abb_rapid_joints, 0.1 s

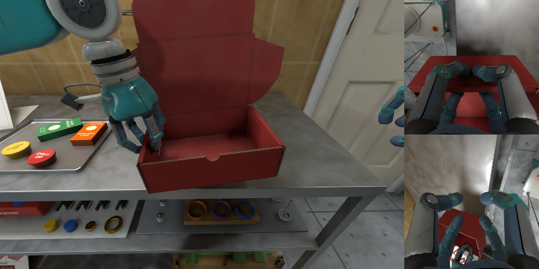R joints 19 79 -26 140 60 -65 -76, 372 -297 922, 45 24 -86, -71 68 -18, 36, tips 0 -24 123, 24 0 123, 0 25 123, -24 0 123. L joints 56 35 -56 104 66 -91 -58, 422 103 857, 3 -14 -99, 64 76 -9, 10, tips 0 11 122, 12 0 122, 0 -12 122, -12 0 121. Torso joints 444. Base. Head 0 34. Camera 164 1 1055, 83 0 -56, 0 -100 0
T_ROB_R: MoveAbsJ [18.6,79.5,-26.4,140.0,59.7,-64.9,-75.9], vmax, fine, tool0;
T_ROB_R: g_MoveTo 35.8;
T_ROB_R: Set_thumb [0.0,-24.4,122.9];
T_ROB_R: Set_index [24.4,0.0,122.9];
T_ROB_R: Set_middle [0.0,24.7,122.7];
T_ROB_R: Set_ring [-24.2,0.0,122.6];
T_ROB_L: MoveAbsJ [55.6,34.9,-56.3,104.3,66.2,-90.9,-58.2], vmax, fine, tool0;
T_ROB_L: g_MoveTo 10.0;
T_ROB_L: Set_thumb [0.0,11.1,121.5];
T_ROB_L: Set_index [12.1,0.0,122.4];
T_ROB_L: Set_middle [0.0,-12.3,122.1];
T_ROB_L: Set_ring [-12.1,0.0,121.4];
Set_torso [444.4];
Set_base [0.0,0.0,0.0];
Set_head [0.0,34.4];

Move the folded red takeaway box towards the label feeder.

T_ROB_R: MoveAbsJ [18.4,79.7,-26.3,140.2,59.8,-64.8,-75.9], vmax, fine, tool0;
T_ROB_R: g_MoveTo 35.9;
T_ROB_R: Set_thumb [0.0,-24.9,122.9];
T_ROB_R: Set_index [23.9,0.0,122.7];
T_ROB_R: Set_middle [0.0,25.1,122.8];
T_ROB_R: Set_ring [-24.0,0.0,122.6];
T_ROB_L: MoveAbsJ [55.6,34.9,-56.3,104.3,66.2,-90.8,-58.3], vmax, fine, tool0;
T_ROB_L: g_MoveTo 0.3;
T_ROB_L: Set_thumb [0.0,-12.0,104.6];
T_ROB_L: Set_index [-22.2,0.0,92.0];
T_ROB_L: Set_middle [0.0,22.2,92.5];
T_ROB_L: Set_ring [20.8,0.0,94.4];
Set_base [10.4,2.4,-5.0];
